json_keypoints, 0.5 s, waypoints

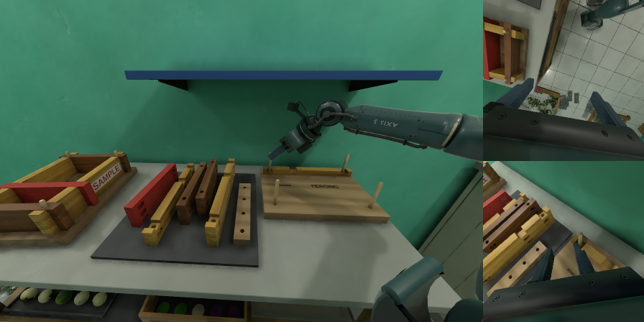R 544 -344 993, 59 32 -74, 47 -88 -1, 38. L 400 422 1156, 0 -1 -100, -94 34 0, 110. Base. Camera 113 -36 1239, 81 -34 -47, -39 -92 0
{"right": {"points": [473.0, -382.1, 1082.2, 530.4, -318.0, 993.6, 557.7, -369.7, 993.2]}, "left": {"points": [400.4, 423.0, 1275.9, 339.2, 444.1, 1155.7, 461.6, 400.2, 1156.1]}, "base": [0.0, 0.0, 0.000]}

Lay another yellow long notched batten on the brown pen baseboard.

{"right": {"points": [468.2, -228.4, 1089.1, 541.2, -205.1, 992.3, 536.1, -263.3, 992.0]}, "left": {"points": [400.5, 423.1, 1275.8, 339.4, 444.1, 1155.6, 461.8, 400.2, 1156.0]}}
